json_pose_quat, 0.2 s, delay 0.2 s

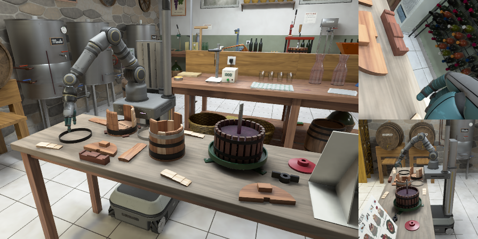R 502 -80 94, -10 -13 -99, 89 44 -14, 39, tips 13 4 105, 13 74 105, 5 37 62. Base. Camera 1226 787 514, -86 -37 -36, -39 92 0
{"arm": {"position": [0.502, -0.080, 0.094], "rotation": [0.008, -0.524, -0.848, 0.081], "gripper": 0.039, "thumb": [0.013, 0.004, 0.105], "index": [0.013, 0.074, 0.105], "middle": [0.005, 0.037, 0.062]}, "base": [0.000, 0.000, 0.000]}

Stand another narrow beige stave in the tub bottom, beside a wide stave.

{"arm": {"position": [0.509, -0.084, 0.086], "rotation": [-0.126, -0.558, -0.805, 0.155], "middle": [0.005, 0.036, 0.061]}}
